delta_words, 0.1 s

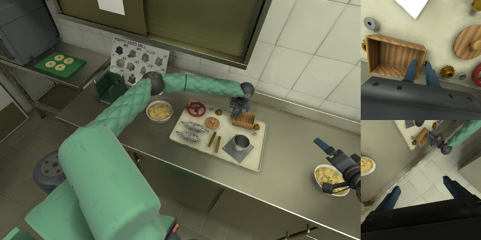R 546 586 338, 12 50 86, -78 -49 39, 110. L 391 936 790, 0 100 0, -95 0 32, 24. Base. Camera 999, 4 79 62, 100 -5 0

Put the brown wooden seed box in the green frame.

R left 1 up 1 L left 1 down 7 tipaway 0 close 24 B500500500
